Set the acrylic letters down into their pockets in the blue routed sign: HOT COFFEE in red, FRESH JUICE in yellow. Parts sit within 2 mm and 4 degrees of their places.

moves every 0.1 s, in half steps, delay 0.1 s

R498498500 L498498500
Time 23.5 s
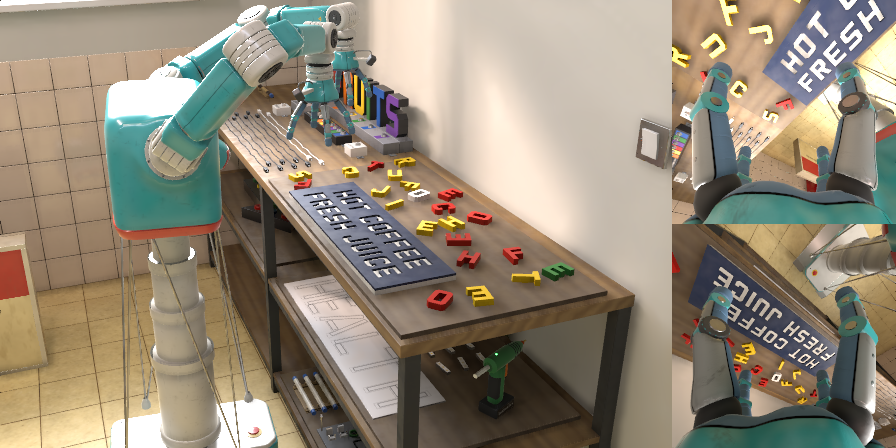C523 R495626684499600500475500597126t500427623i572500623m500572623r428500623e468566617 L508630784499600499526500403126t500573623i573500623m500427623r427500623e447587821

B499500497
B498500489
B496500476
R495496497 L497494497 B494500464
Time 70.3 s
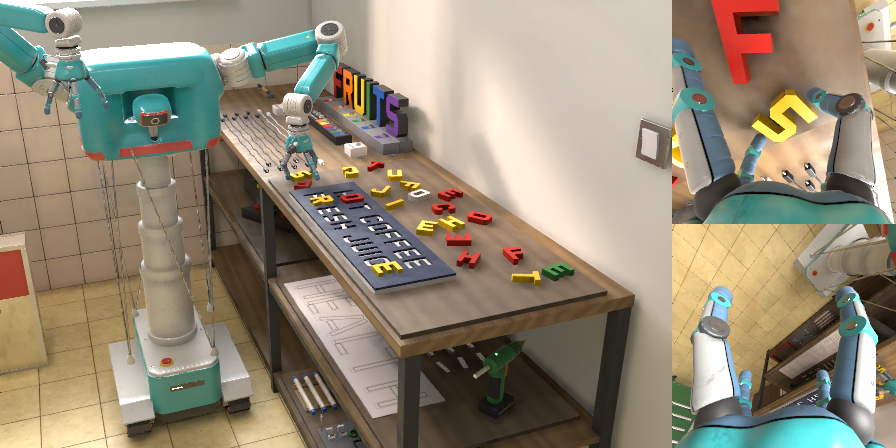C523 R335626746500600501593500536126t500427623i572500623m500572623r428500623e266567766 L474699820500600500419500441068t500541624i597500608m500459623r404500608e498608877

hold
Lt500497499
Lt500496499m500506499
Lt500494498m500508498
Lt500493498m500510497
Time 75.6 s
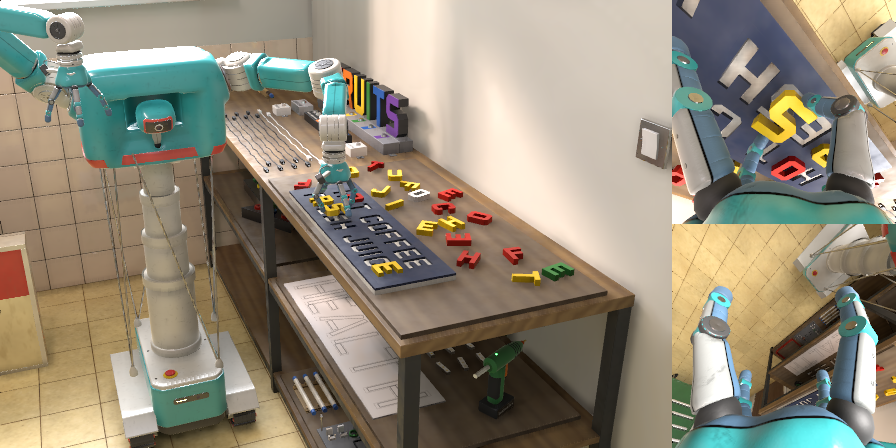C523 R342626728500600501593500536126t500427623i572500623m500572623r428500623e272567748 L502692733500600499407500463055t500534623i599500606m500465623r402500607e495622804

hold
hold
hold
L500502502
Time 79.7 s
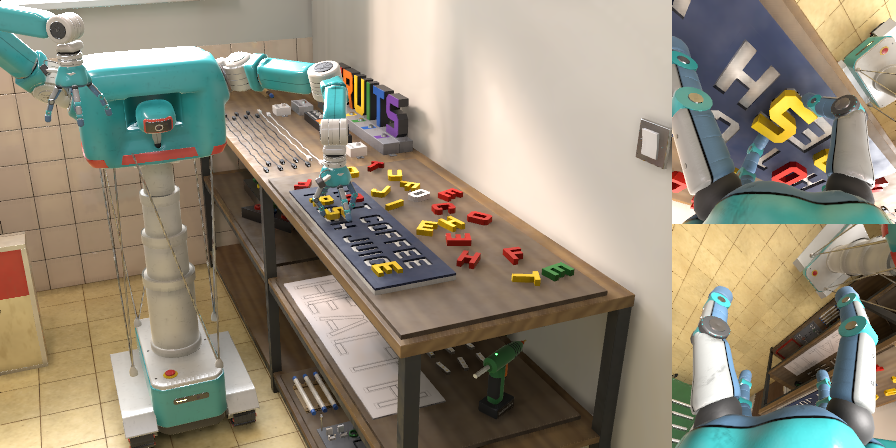C523 R342626728500600501593500536126t500427623i572500623m500572623r428500623e272567748 L502695733500600499407499464055t500534623i599500606m500465623r402500607e495623804

L500504502
L500504502
L500504502
hold
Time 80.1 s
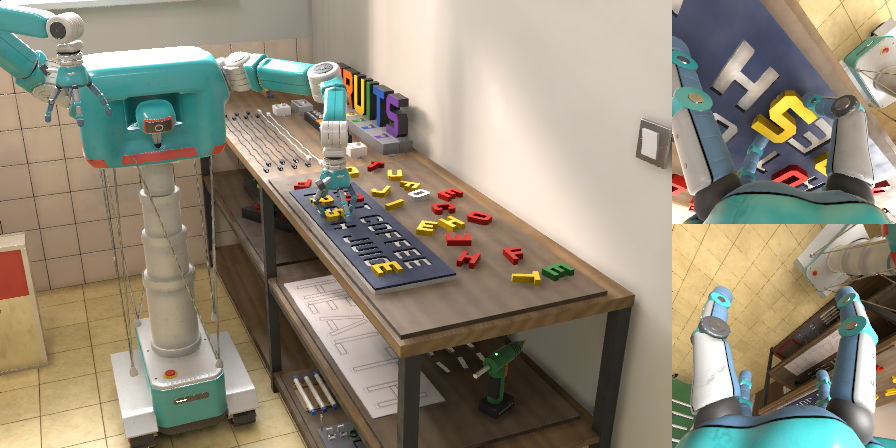C523 R342626728500600501593500536126t500427623i572500623m500572623r428500623e272567748 L502696733500600500407499464055t500534623i599500606m500465623r402500607e495624804

hold
L500498500t500499501m500502501
Lt500499500m500501500
L500498502t500500499m500499500
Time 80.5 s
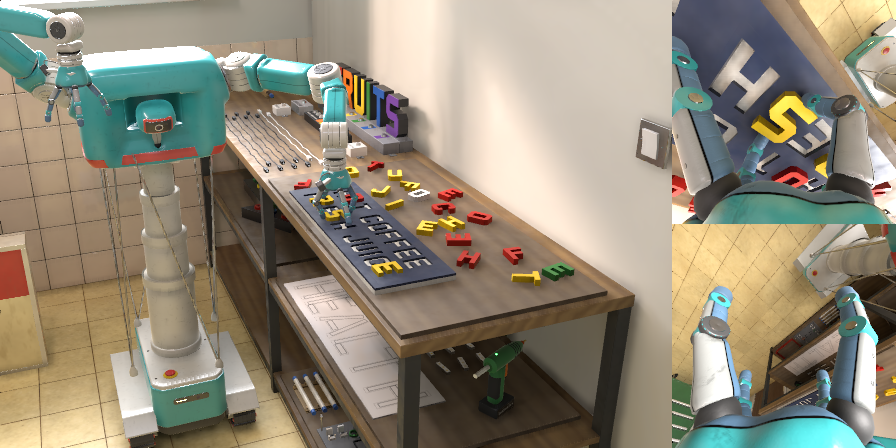C523 R342626728500600501593500536126t500427623i572500623m500572623r428500623e272567748 L502697733500600500407499464056t500534623i599500606m500465623r402500607e495624803

L500498502t500501499m500498499
L500494502t500503500m500497500
L500486502t500504500m500496500
L501476504500500500500
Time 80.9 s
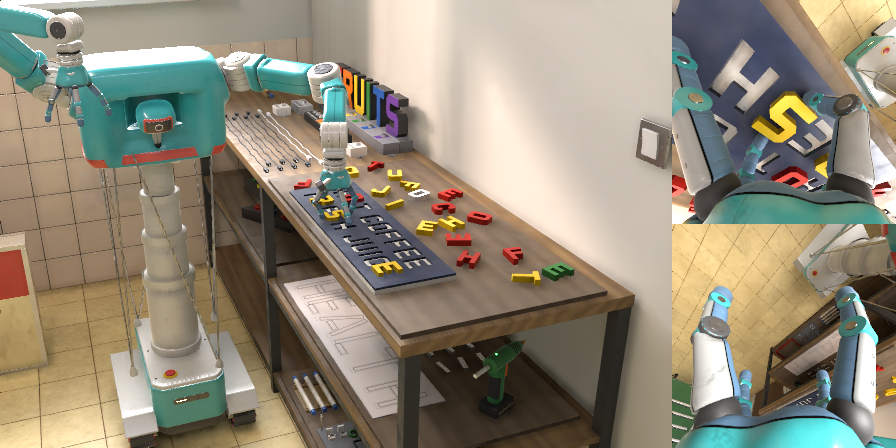C523 R342626728500600501593500536126t500427623i572500623m500572623r428500623e272567748 L502697733500600500407500464060t500536623i599500606m500463623r402500607e495624804

L502470509i499500501r501500501
L507470531500496500500t500501500i498500502
L516474560500490500500t500501500r502500502
L524484591500484500500e539470582
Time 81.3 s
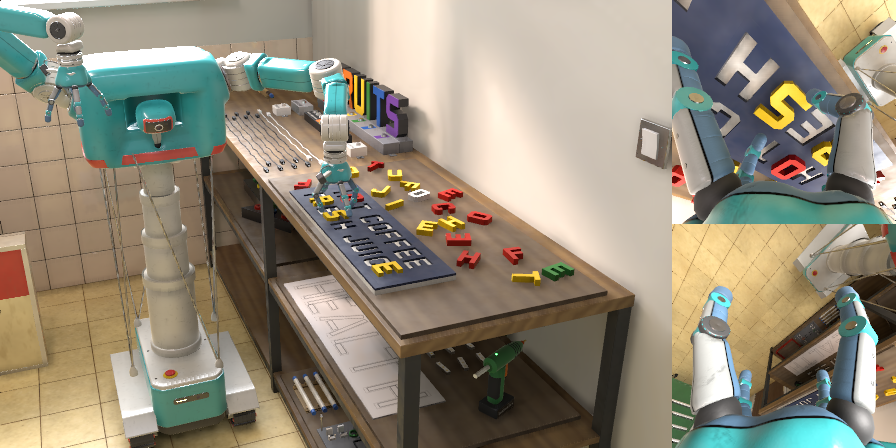C523 R341626728500600501593500536126t500427623i572500623m500572623r428500623e272567748 L503691738500600500408500462066t500540623i598500607m500460623r402500607e499620811

L531492611500482500500e538468601
L533496620500480500500
L532498624501480502500
L533500622501480502500
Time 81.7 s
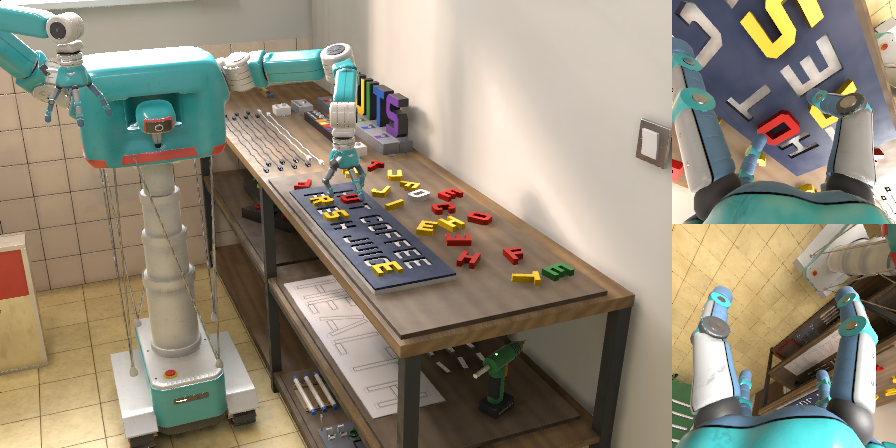C523 R342626728500600501593500536126t500427623i572500623m500572623r428500623e272567748 L509689758501600499413500451067t500540623i597500608m500460623r404500608e505615828

L535498622500478500500
L535498622500478500500
L533498622502480500500
L533500620502480500500
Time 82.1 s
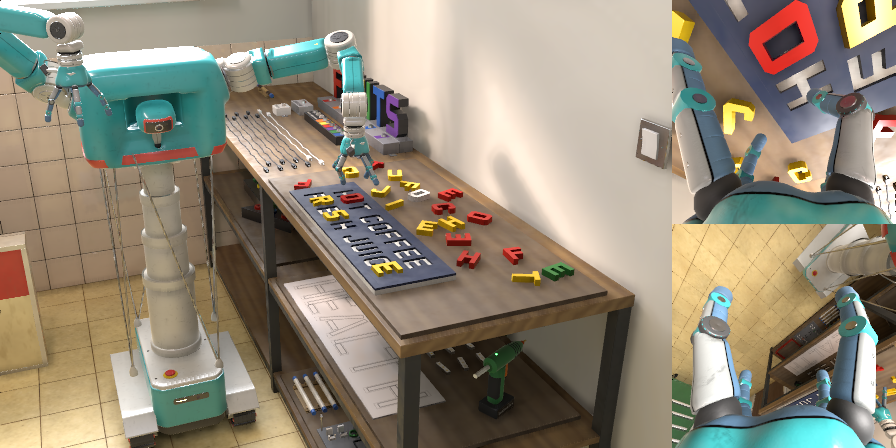C523 R342626728500600501593500536126t500427623i572500623m500572623r428500623e272567748 L517689789500600500423500436067t500540623i597500608m500460623r404500609e505608858

L533500620500480502500
L533498620500480502500
L533498620500480500500
L534500616500480500500
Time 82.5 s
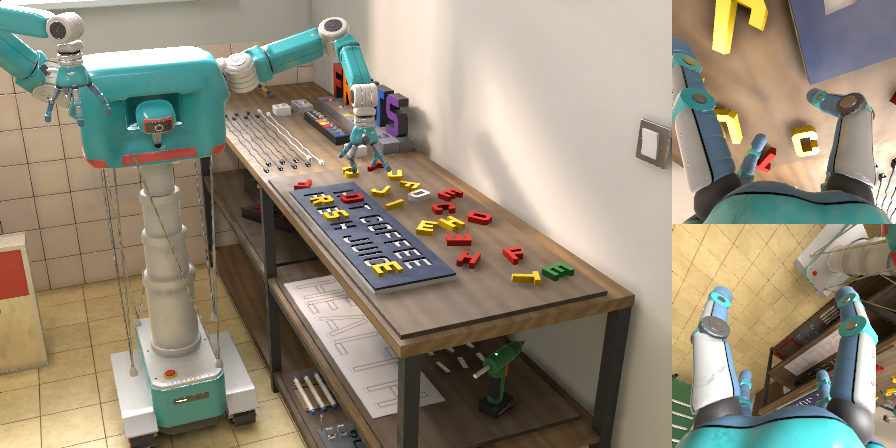C523 R342626728500600501593500536126t500427623i572500623m500572623r428500623e272567748 L523689812500600500432500426067t500540623i597500608m500460623r404500609e500603872

L532502609500482500500e465482555
L525510589500486500500
L518516567500488500500
L512516542502492500500
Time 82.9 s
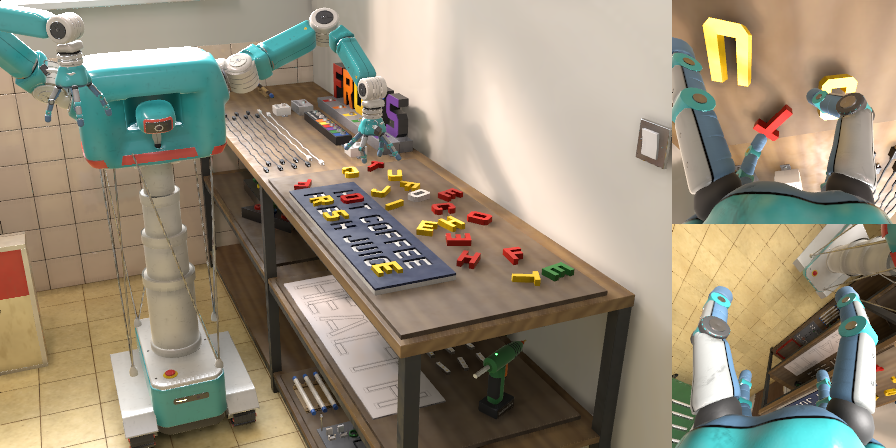C523 R341626728500600501593500536126t500427623i572500623m500572623r428500623e272567748 L530690835500600499443499418067t500540623i597500608m500460623r404500609e492599884

L505510520
L502504507
hold
hold
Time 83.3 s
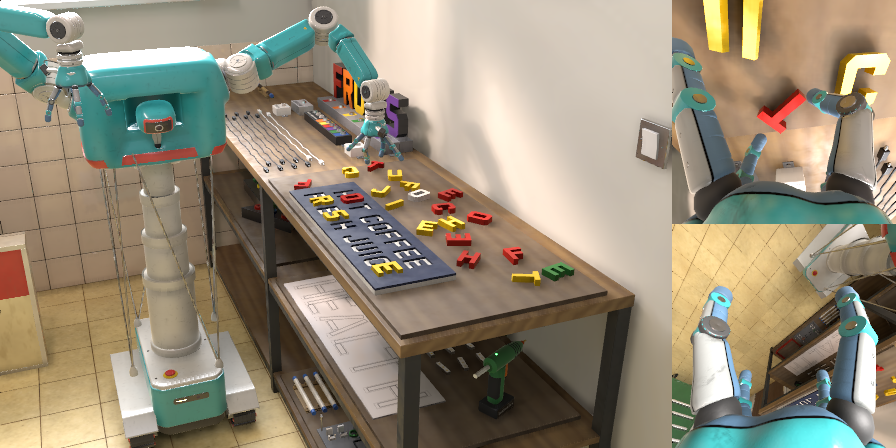C523 R342626728500600501593500536126t500427623i572500623m500572623r428500623e272567748 L531693841500600500445500416067t500540623i597500608m500460623r404500609e491598885

hold
hold
hold
hold
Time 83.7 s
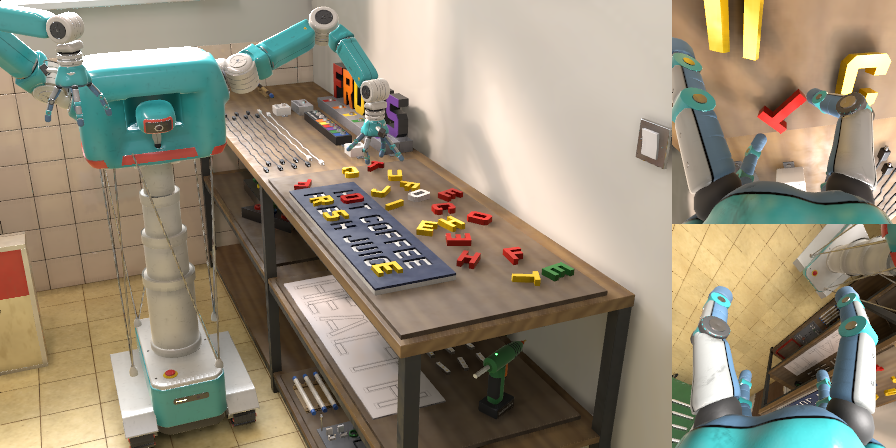C523 R341626728500600501593500536126t500427623i572500623m500572623r428500623e272567748 L531693841500600500445500416067t500540623i597500608m500460623r404500609e492598885

L499498498
hold
L500498500
hold
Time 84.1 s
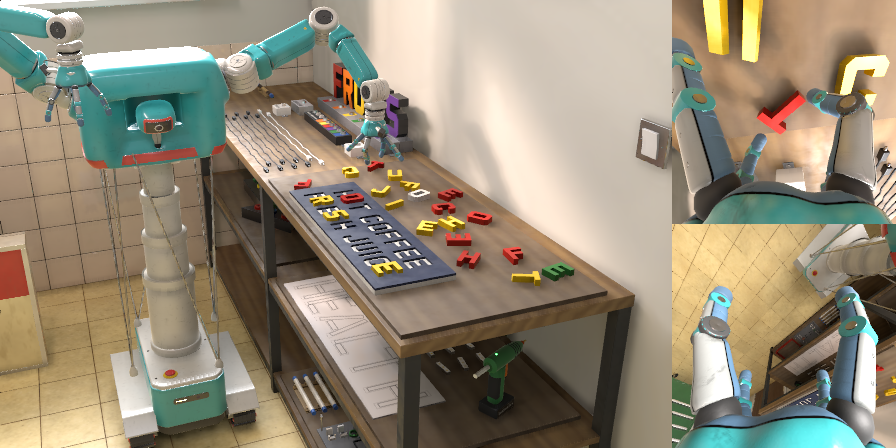C523 R341626728500600501593500536126t500427623i572500623m500572623r428500623e272567748 L531693840500600500445500416067t500540623i597500608m500460623r404500609e492598885

hold
L499502504500498500500
L497508505
L497516503
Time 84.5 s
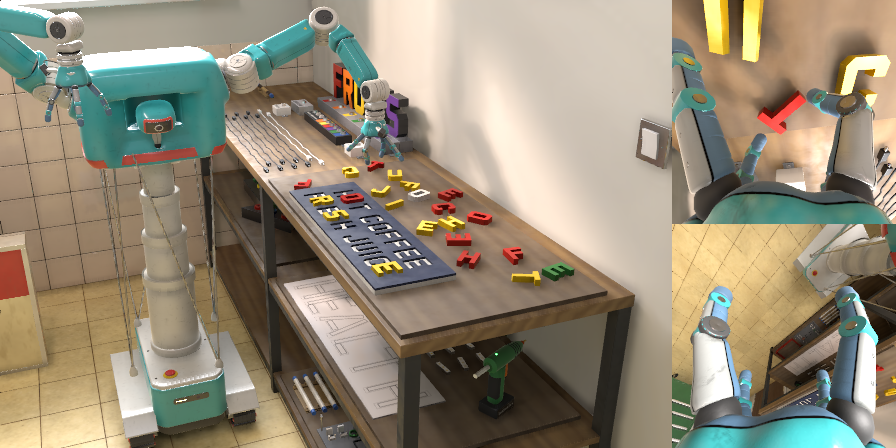C523 R341626728500600501593500536126t500427623i572500623m500572623r428500623e272567748 L531694841500600500446500416067t500540623i597500608m500460623r404500609e492598885

L499520504
L500518502
L500510502498498500500
L500504502
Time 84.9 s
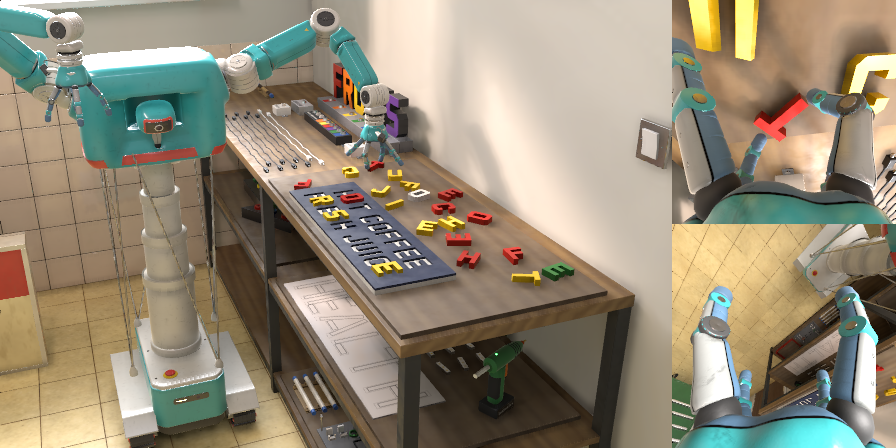C523 R342626728500600501593500536126t500427623i572500623m500572623r428500623e272567748 L531698841500600500446500416067t500540623i597500608m500460623r404500609e493599883

hold
hold
hold
Lt500493500i502500498m500507500r498500497
